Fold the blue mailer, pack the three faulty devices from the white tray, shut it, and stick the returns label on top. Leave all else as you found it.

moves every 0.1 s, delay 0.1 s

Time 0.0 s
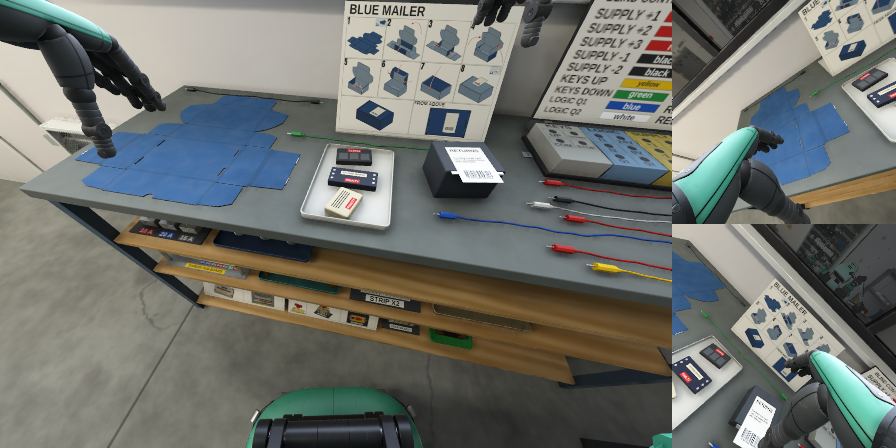C550 R554513346500600500497500600096t515488623i521606624m504606625r487607622l472604602e608511274 L435534322501600500502500400096t515512623i521394624m504394625r488393622l472396602e378530252 E499538

hold
R500497499 L500497499
R500490498e496500504 L500490498e502497502
R500481498501500500500e493496505 L500482498501500500500e504492502
R500474498e492490504 L500475498e505486502
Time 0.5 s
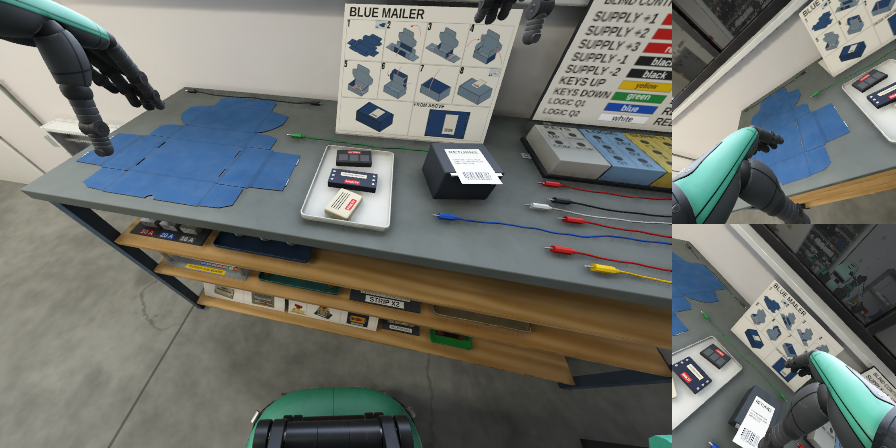C550 R554512346500600501497499600096t515488623i521606624m504606625r487607622l472604602e608513275 L435533322501600500502500400096t515512623i521394624m504394625r488393622l472396602e379531253 E499538

R500474497e491488504 L500475498e506485503
R500478499e492487502 L500478499e506485502
R500479501e494484500 L500479501e505482499
R500479501e494483499 L500478501e504481499
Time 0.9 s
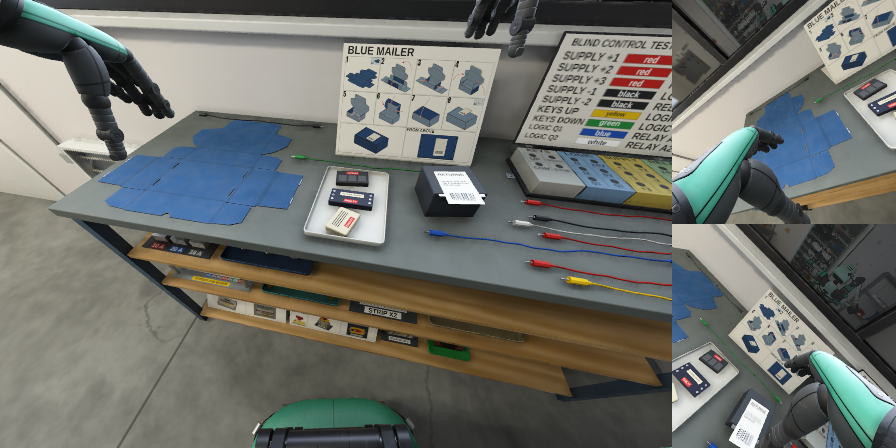C547 R553512350500600501497499600096t515488623i521606624m504606625r487607622l472604602e604519282 L435534327501600501502501400096t515512623i521394624m504394625r488393622l472396602e381536259 E499538

R500481500e494484499 L500480500e504482499
R500482500e495485499 L500481500e504483498
R500480500e494483499 L500480500e504482498
R500479500e494483499 L501480500e504482499
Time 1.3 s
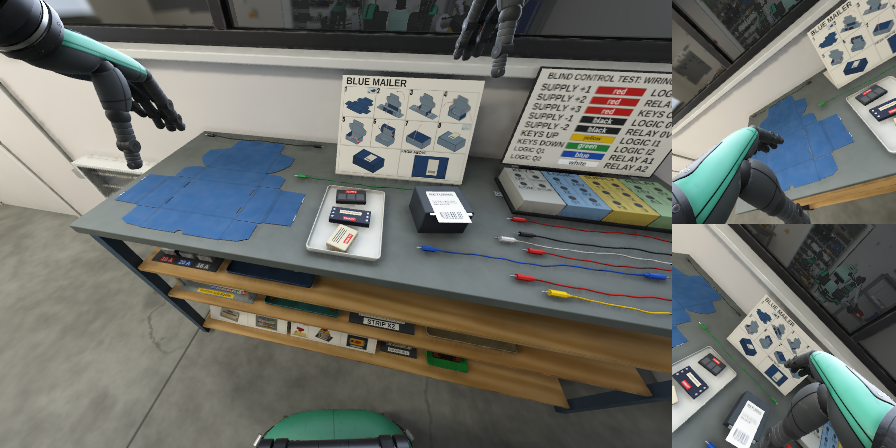C545 R553514355500600501497499600096t515488623i521606624m504606625r487607622l472604602e601523286 L435535332501600501502501400096t515512623i521394624m504394625r488393622l472396602e382540263 E499538

R500482501e493485500 L500482500e504484499
R500483501e492486501 L500482501e505485500
R500484501e493487500 L500484501e505485499
R499490501499500500500e493492501 L500490501499500500500e504489498
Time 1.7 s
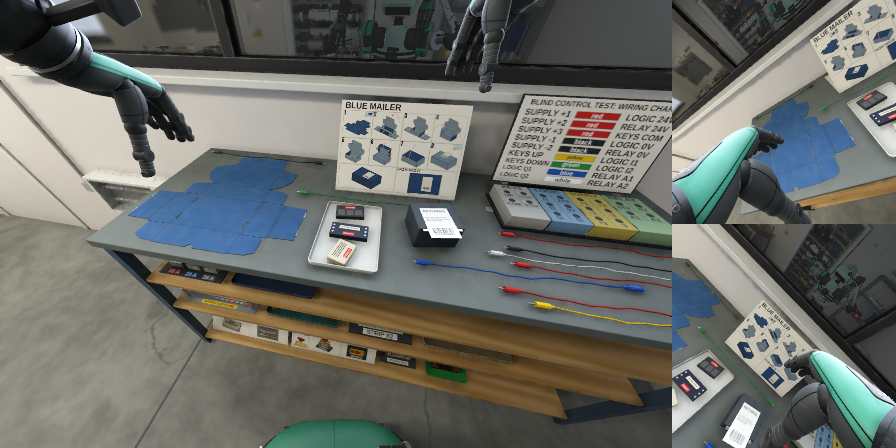C542 R553516359500600501497499600096t515488623i521606624m504606625r487607622l472604602e598527289 L435538336501600501502501400096t515512623i521394624m504394625r488393622l472396602e384543267 E499538

R500497501e494500502 Le503497500
Re497502502
L500501501
hold
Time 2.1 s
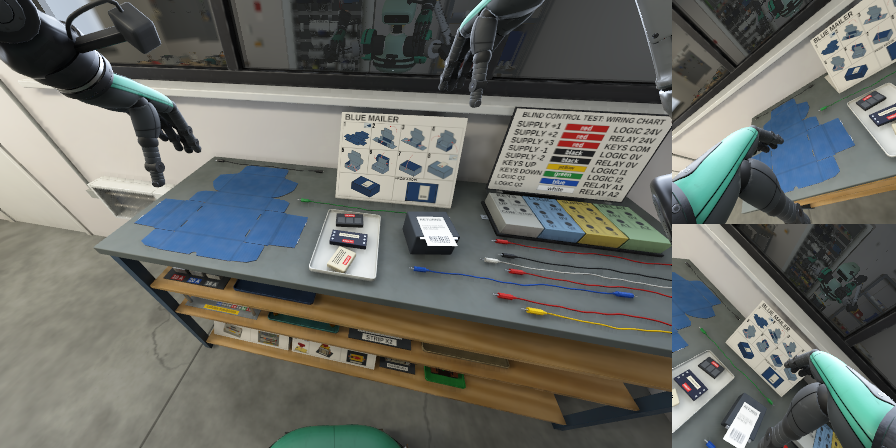C542 R553520361500600500497500600096t515488623i521606624m504606625r487607622l472604602e596530292 L435541337501600500502499400096t515512623i521394624m504394625r488393622l472396602e385545268 E499538

hold
R500498499 E503500
E519500
E548500
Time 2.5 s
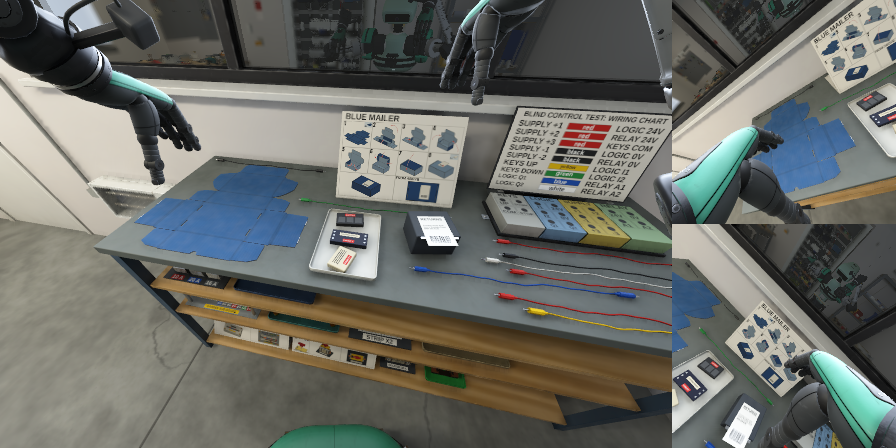C542 R554519361500600500497500600096t515488623i521606624m504606625r487607622l472604602e596529291 L435540338501600500501500400096t515512623i521394624m504394625r488393622l472396602e386545269 E499538

E583500
E614500
E636500
E644500
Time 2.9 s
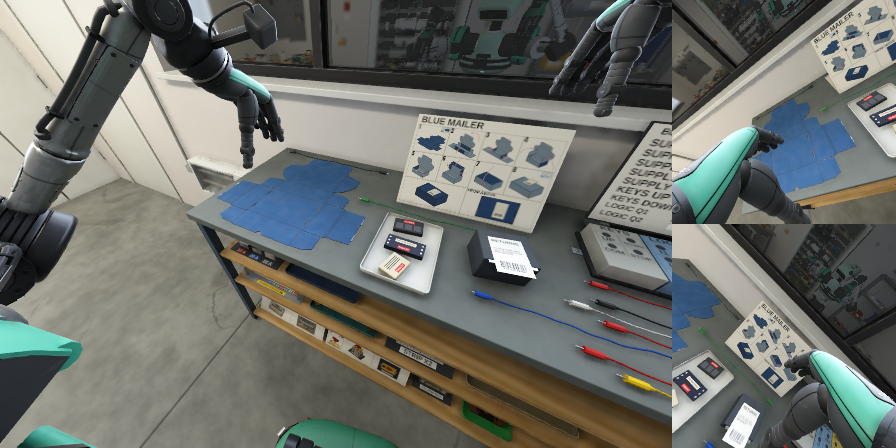C541 R595519335500600500531500595096t515488623i521606624m504606625r487607622l472604602e612529255 L476540353501600499468500405096t515512623i521394624m504394625r488393622l472396602e406545305 E518538

E637500
E617500
E585500
hold
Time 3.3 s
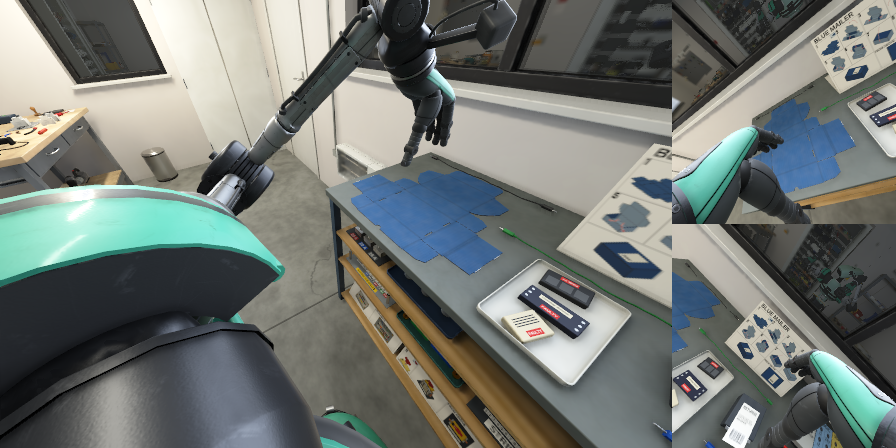C540 R637520269500600500577500564096t515488623i521606624m504606625r487607622l472604602e609530192 L545541348500600499422500437096t515512623i521394624m504394625r488393622l472396602e460545344 E551538

hold
hold
hold
hold
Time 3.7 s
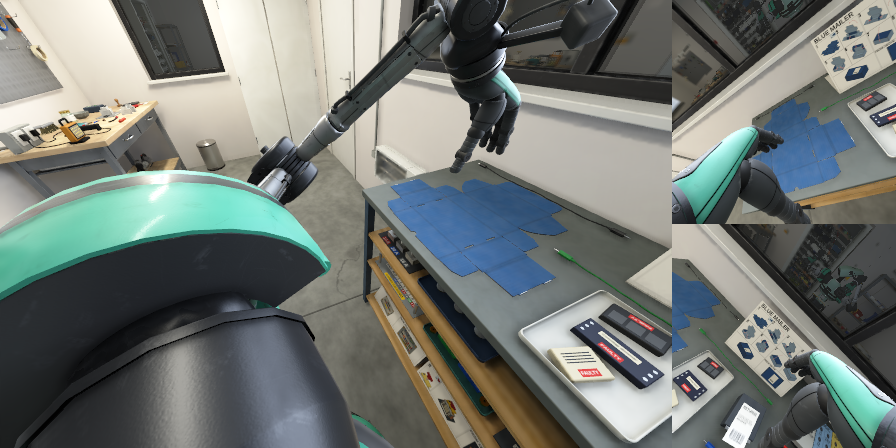C540 R641520253500600500584500555096t515488623i521606624m504606625r487607622l472604602e604530180 L559541342500600499416500446096t515512623i521394624m504394625r488393622l472396602e474545348 E557538

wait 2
B500501500
B501506499
B503514497
B505523494
B507531492
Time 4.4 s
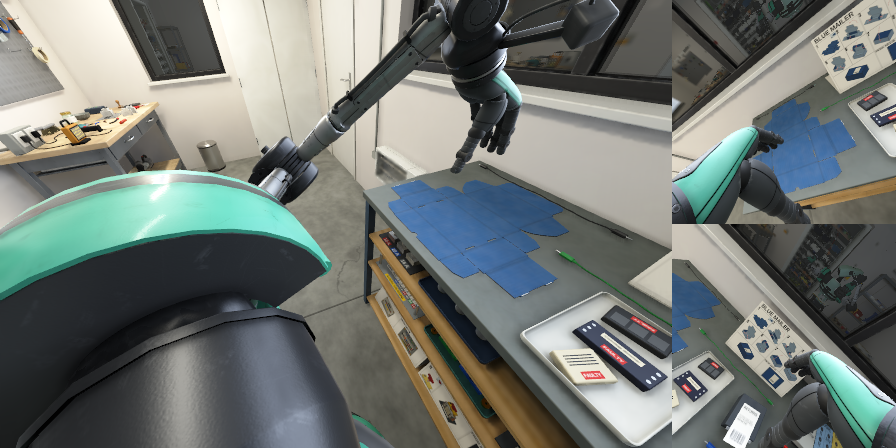C539 R641520253500600501584500555096t515488623i521606624m504606625r487607622l472604602e603530181 L559541342500600500415500447096t515512623i521394624m504394625r488393622l472396602e474545349 E557538

B509539491
B511546489
B512552487
B514557486
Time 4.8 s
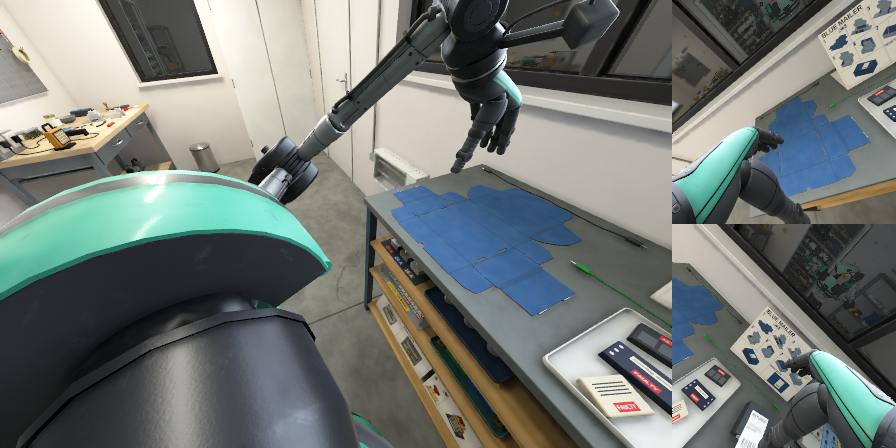C539 R641520253500600501584500555096t515488623i521606624m504606625r487607622l472604602e604530180 L559541342500600499416500447096t515512623i521394624m504394625r488393622l472396602e474545348 E557538

B515562485
B516566484
B516569483
B517571483
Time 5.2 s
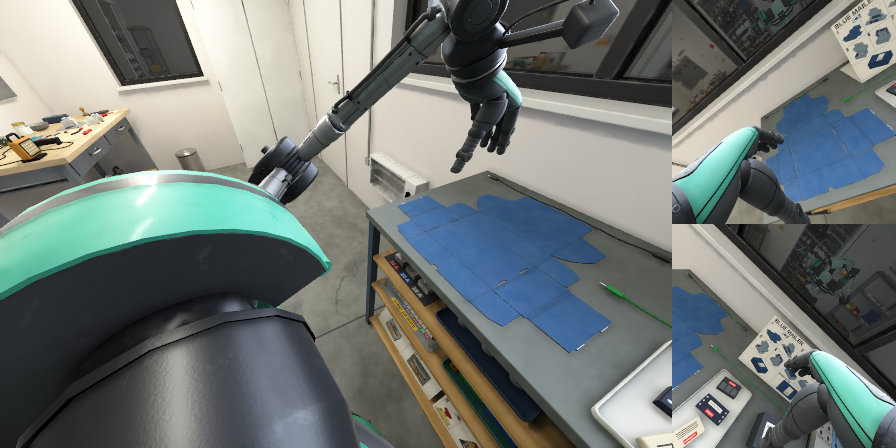C539 R641520253500600501584500555096t515488623i521606624m504606625r487607622l472604602e604530180 L559541342500600499416500447096t515512623i521394624m504394625r488393622l472396602e474545348 E557538

B517572483
B517571483
B516570483
B516568483
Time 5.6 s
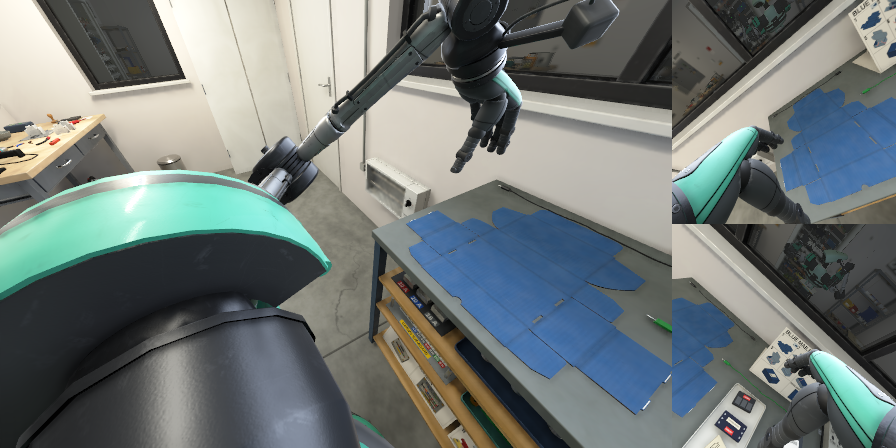C540 R641520253500600500584500555096t515488623i521606624m504606625r487607622l472604602e604530180 L559541342500600499416500447096t515512623i521394624m504394625r488393622l472396602e474545347 E557538

B515564484
B514560485
B513555487
B511549488
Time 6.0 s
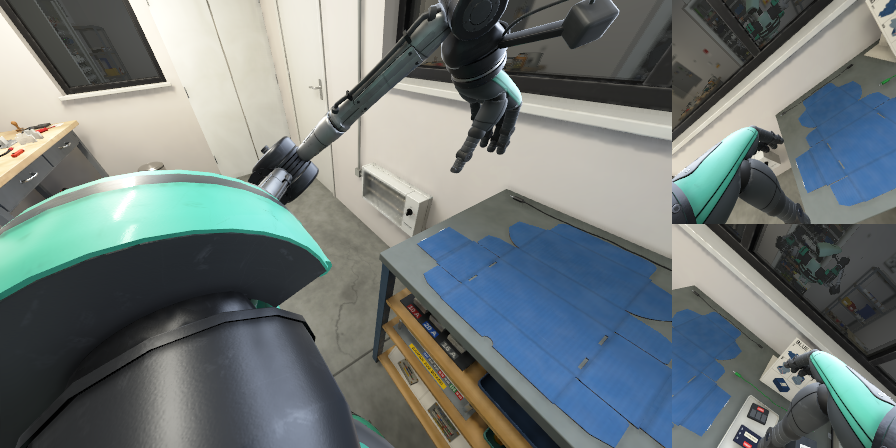C540 R641520253500600500584500555096t515488623i521606624m504606625r487607622l472604602e604530179 L559541342500600499416500446096t515512623i521394624m504394625r488393622l472396602e474545347 E557538

B509542490
B508535492
B506527494
B504518495
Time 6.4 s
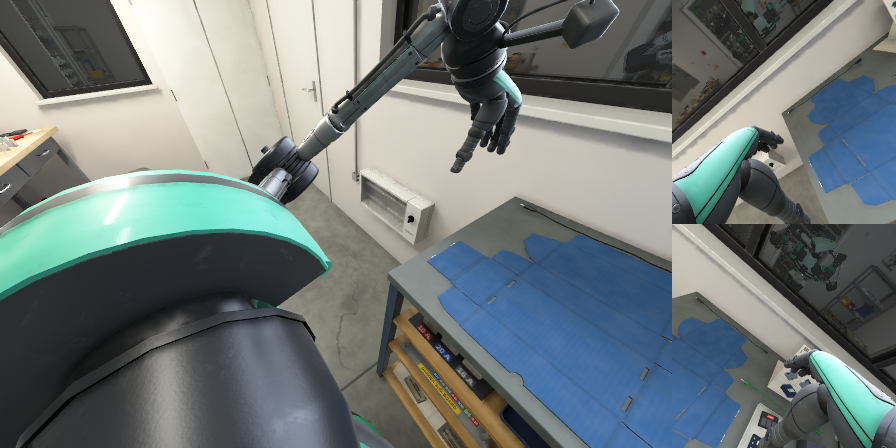C540 R641520253500600500584500555096t515488623i521606624m504606625r487607622l472604602e604530179 L559541342500600499416500447096t515512623i521394624m504394625r488393622l472396602e474545347 E557538

B502510497
hold
hold
hold
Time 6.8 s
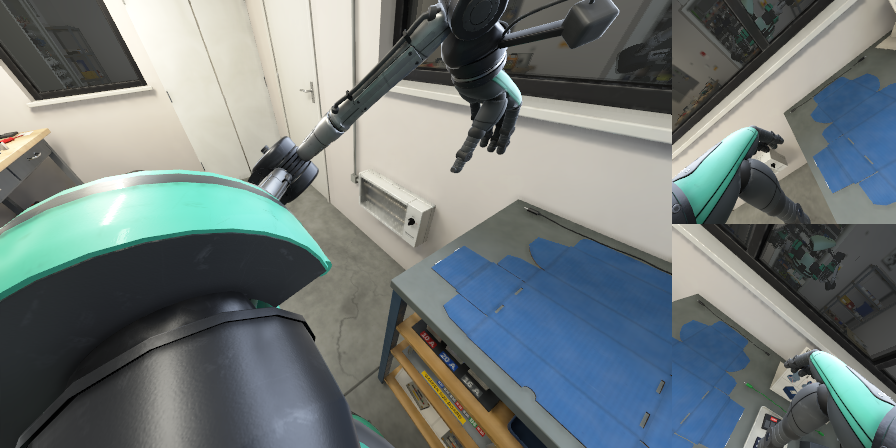C540 R641520253500600500584500555096t515488623i521606624m504606625r487607622l472604602e604530179 L559541342500600499416500447096t515512623i521394624m504394625r488393622l472396602e474545347 E557538

hold
hold
E498500
E484500
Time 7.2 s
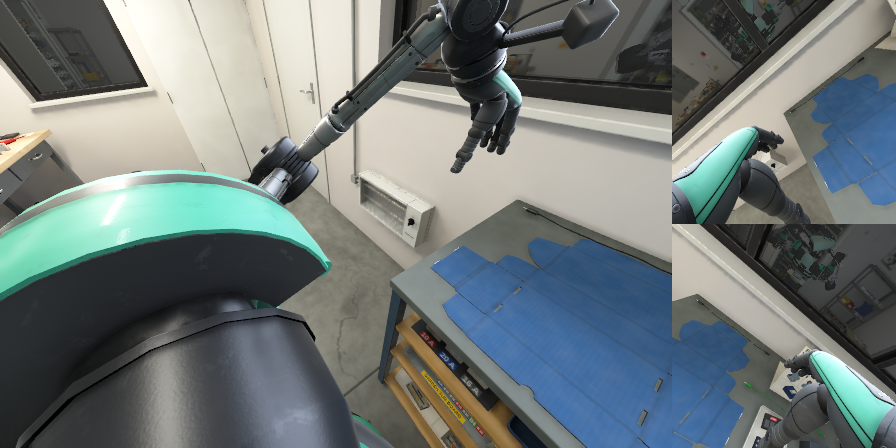C540 R641520253500600500584500555096t515488623i521606624m504606625r487607622l472604602e604530180 L559541342500600499416500447096t515512623i521394624m504394625r488393622l472396602e474545348 E557538

E458502
E425504
E392506
E367507
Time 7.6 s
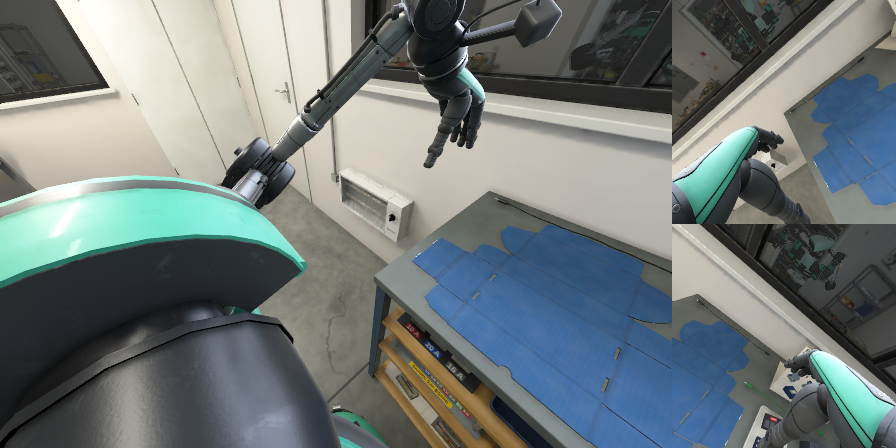C540 R636520271500600500576500565096t515488623i521606624m504606625r487607622l472604602e609530194 L543541349500600499423500436096t515512623i521394624m504394625r488393622l472396602e458545343 E550538

E351507
E348507
E357507
E378506
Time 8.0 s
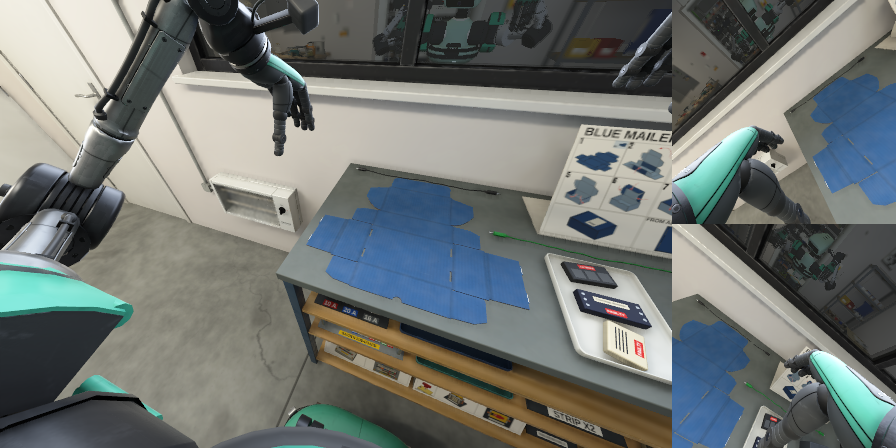C544 R591518340500600500527500596096t515488623i521606624m504606625r487607622l472604602e611529260 L470540353501600499472500404096t515512623i521394624m504394625r488393622l472396602e403544301 E516540

E408505
E444503
hold
hold
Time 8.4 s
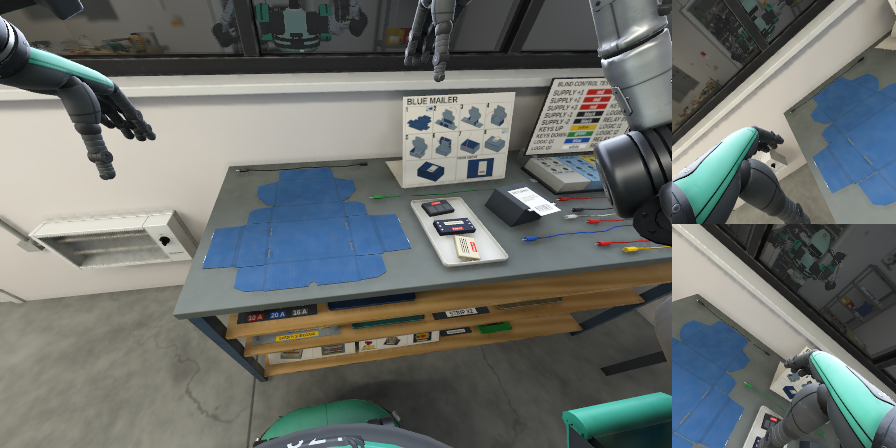C545 R534518368500600500483500599096t515488623i521606624m504606625r487607622l472604602e587528305 L420539328501600500516500401096t515512623i521394624m504394625r488393622l472396602e381543252 E491541

hold
hold
hold
hold
R497514504501495501500t500502501i500498501m500497500r500497500l500498501 L502511509502506499500t500498501i500502501m500503500r500503500l500502501
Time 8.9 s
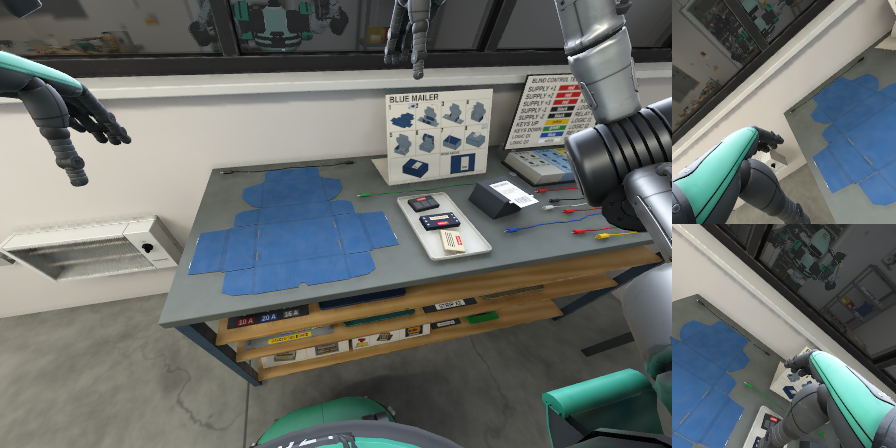C545 R529518369500600500479500598096t515488623i521606624m504606625r487607622l472604602e584528308 L417539325501600500519500402096t515512623i521394624m504394625r488393622l472396602e380543248 E488541

R495529508503489502500t500508501i500492501m500492500r500492500l500494503 L504523518504512499500t500492501i500508501m500508500r500508500l500506503
R493541512504484504500t500511501i500489501m500488500r500488500l500492504 L505531525505516498500t500489501i500511501m500512500r500512500l500508504
R492544513504482504500t500512500i500488500m500488500r500488500 L506533528505517498500t500488500i500512500m500512500r500512500
R491547513504482504500t500512500i500489500m500488500r500488500l501495502 L507535528505518498500t500488500i500511500m500512500r500512500l500505502
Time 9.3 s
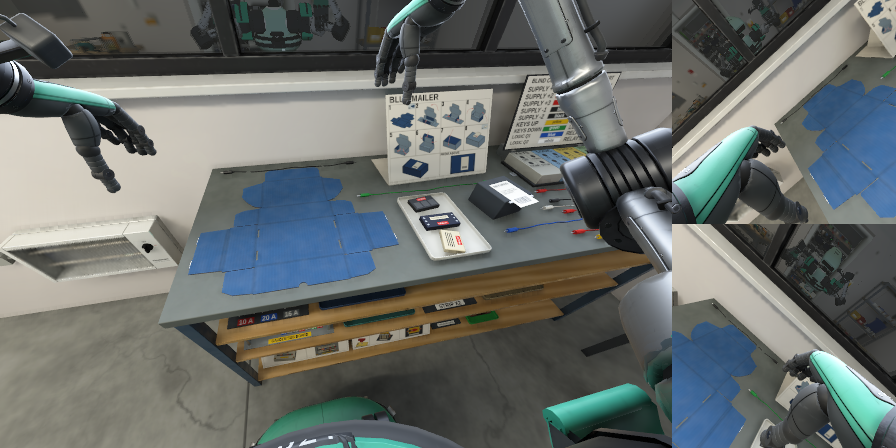C545 R527530373496600504463495593083t515498624i521595626m504596625r488596622l472597606e587536306 L418549333503600505502505400083t515502624i521405626m504404625r488404622l472403606e380548246 E488541

R491547513504482504500t500506500i500498500m500498500r500494500l501494503 L507536528506519498500t500494500i500502500m500502500r500506500l501507503
R491547513504482505500t501520499i500490500m500494499r500495500l500492503 L506535528506519498500t500480499i500510500m500506499r500505500l501508503
R491547514504482505500t500503500i500497500m500496500r500498500 L506535529506518498500t500497500i500503500m500504500
R491548514504482505500t500514499i500492500m500494500 L506536529506518497500t500486499i500508500m500506500
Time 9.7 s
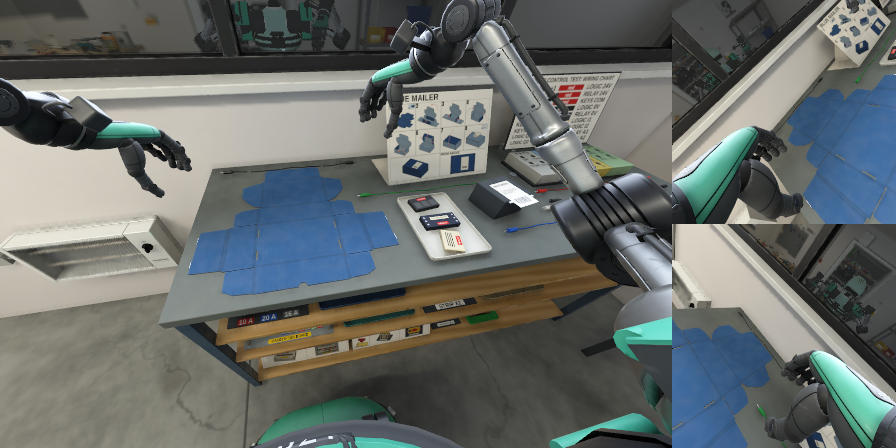C545 R523550378488599508441487580057t516514624i521585626m504587625r488587622l472589609e591548302 L421563345508599510476512404057t515486624i521415626m504413625r488413622l473411609e383555246 E488541

R492547514504482504500t499493500i500502499m500499500 L507537529506518497500t500507501i500498500m500501501
R492547513505482504500i500502500 L506536528506518498500t500507500
R491547513505482505500m500501500 L506535528506518498500m500499500
R491547513504482505500 L506535528506518498500
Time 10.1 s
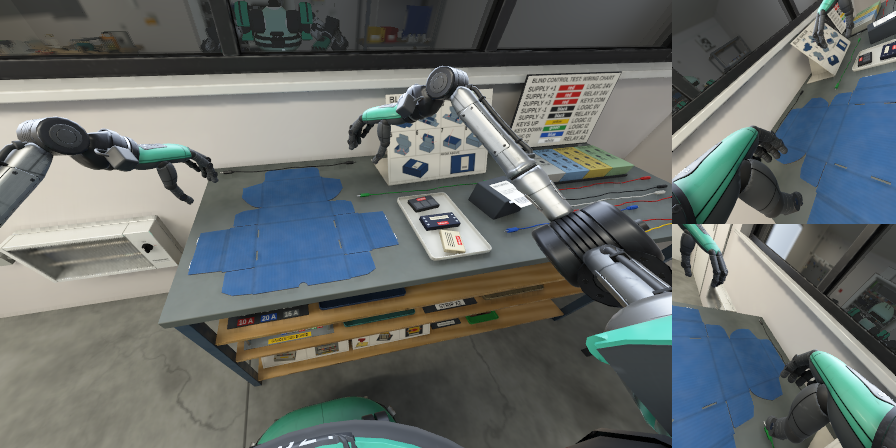C545 R519570384480597510423478561060t515510624i521585625m504585625r488586622l472588610e589557300 L424578357515598515452521415060t515490625i521415626m504415626r488414622l473412610e388562251 E488541

R491547514504482504500 L506535529506519498500t500501500
R491547514505481504500 L506535529506519498500
R492546514505482504500 L506534528506518498500
R493540512504484503500 L504530525505515499500
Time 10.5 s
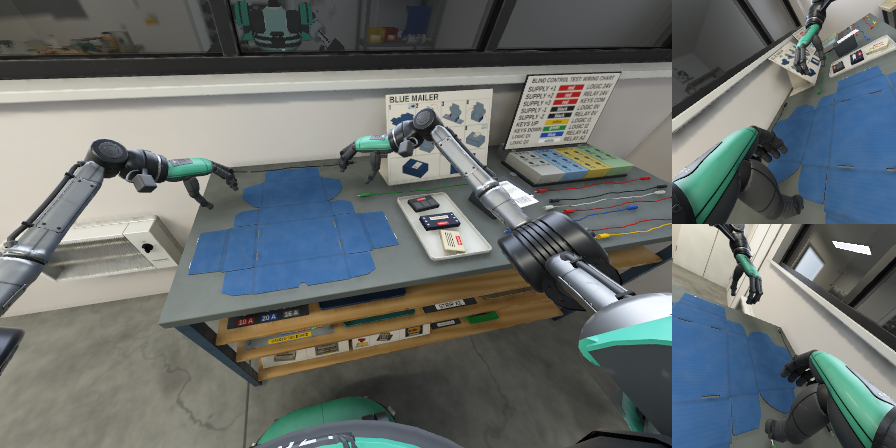C545 R515590390471595509412470537062t514509624i521585626m504585625r488586622l472588610e580564302 L427592370524595518432530433062t515492624i521415626m504415625r488414622l473412610e399566263 E488541

R494533510504487503500 L503526521505513499500
R496520505503492502500 L502517513503509500500
R498509502 L501508504
hold
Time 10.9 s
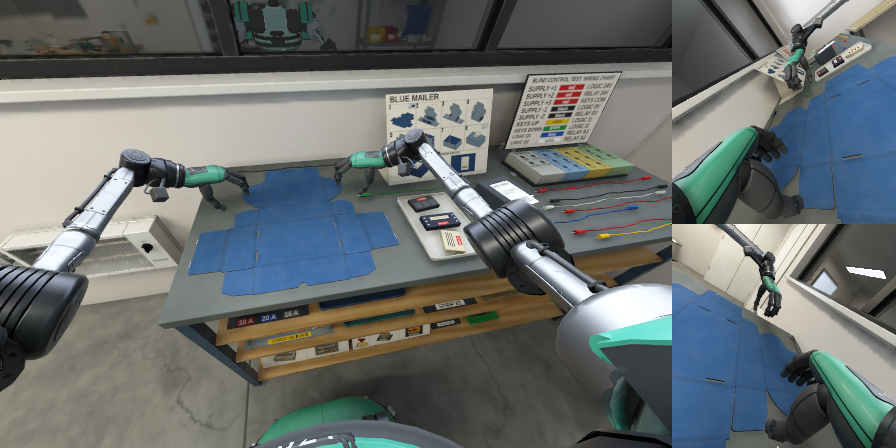C545 R512601393466594508409465522062t514508624i521585626m504585625r488586622l472588610e567562306 L429601377529594519423534446062t515492624i521415626m504415625r488414622l473412610e412560276 E488541

hold
R501499499
L500500501500500500500
R500503500 L500503501
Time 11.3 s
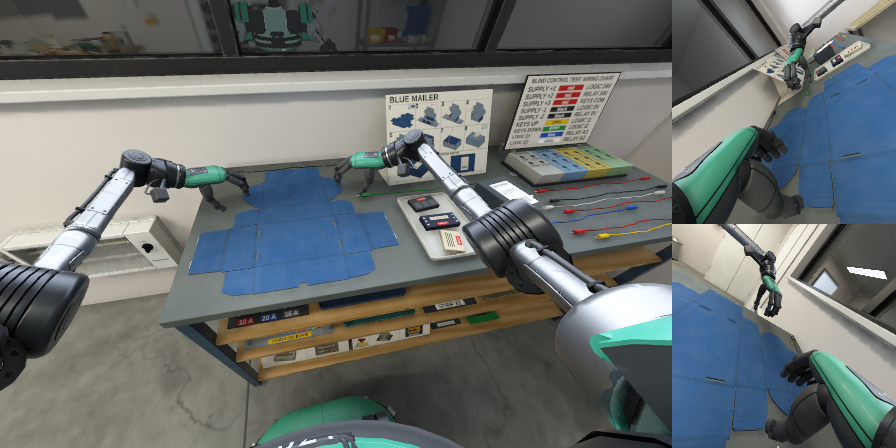C545 R512602394467594508409466522062t514508624i521585626m504585625r488586622l472588610e567562306 L429602378528594519423534446062t515492624i521415626m504415625r488414622l473412610e413560277 E488541

R499512500500499500500 L499510500
R498521500 L498518499
R498524501 L498522500
R498522502 L498521501
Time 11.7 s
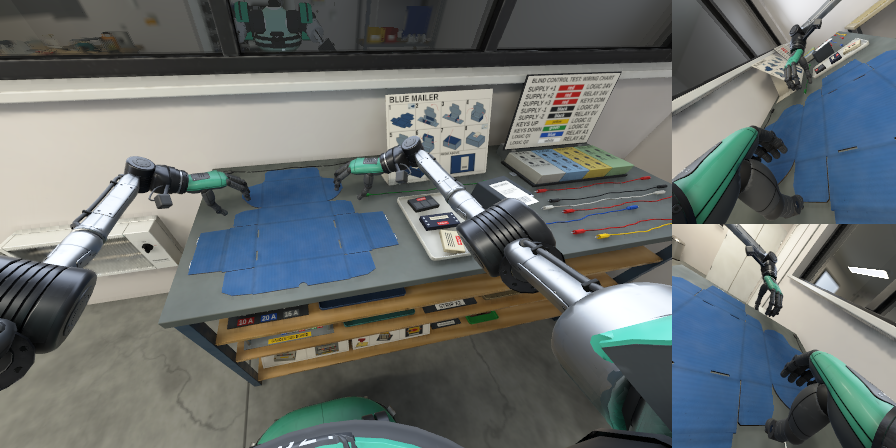C545 R512608394467594508408466521062t514508624i521585626m504585625r488586622l472588610e564562307 L429607378528594519423534446062t515492624i521415626m504415625r488414622l473412610e414559278 E488541

R500518501 L500517500
R500513500 L500512499
hold
R500500500
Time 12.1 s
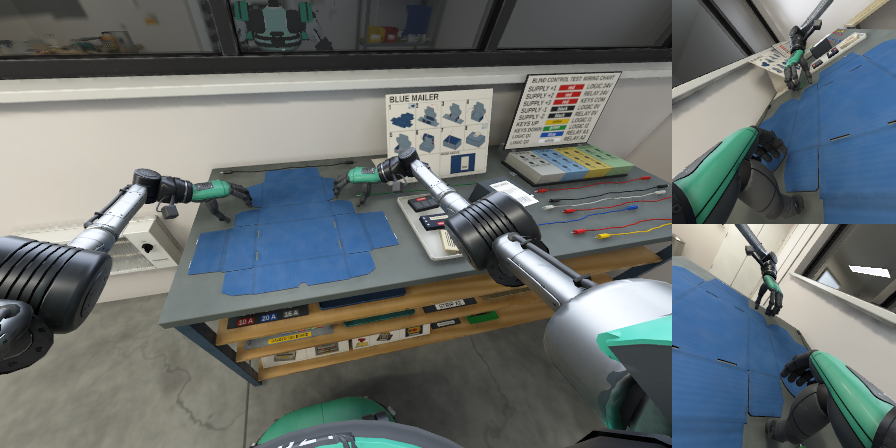C545 R511615394467594508408466521062t514508624i521585626m504585625r488586622l472588610e559560308 L428614378528594519423534446062t515492624i521415626m504415625r488414622l473412610e419556282 E488541

hold
L500500500
hold
hold
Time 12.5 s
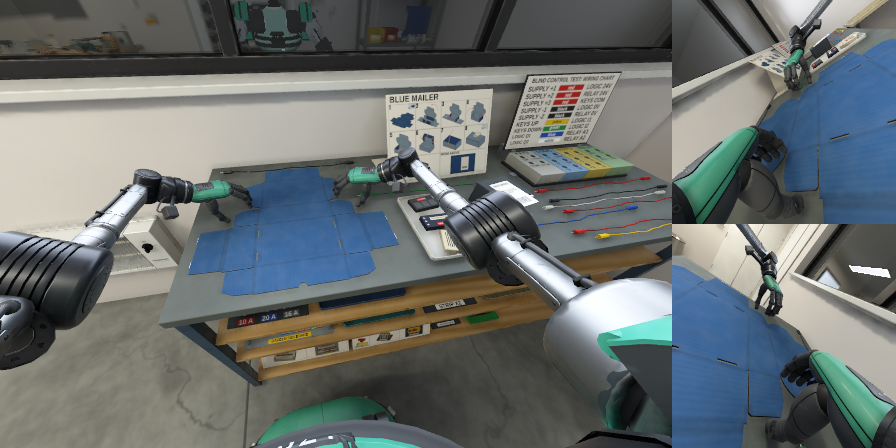C545 R511615394467594508408466521062t514508624i521585626m504585625r488586622l472588610e559559308 L428614378528594519423534446062t515492624i521415626m504415625r488414622l473412610e420555283 E488541

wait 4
R501501499 L501502499
R501503499 L501503499
hold
L500503499
